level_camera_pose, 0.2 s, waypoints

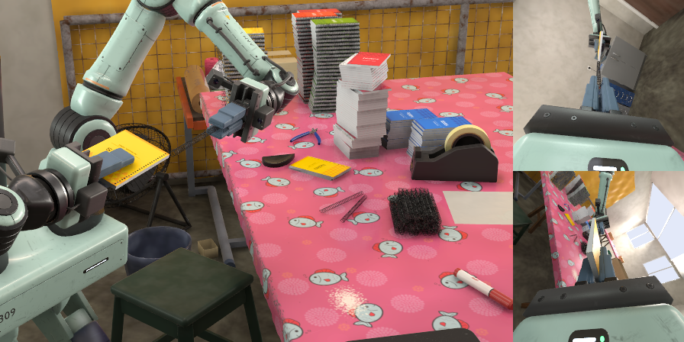R -196 381 962, 51 4 86, 31 -94 -14, 9. L -69 393 1146, -44 0 -90, -25 96 12, 8. Camera 712, -1 38 92, 100 2 0
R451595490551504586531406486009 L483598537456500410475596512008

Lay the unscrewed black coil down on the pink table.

R451595490551504586531406485000 L486598541468495406464593507006
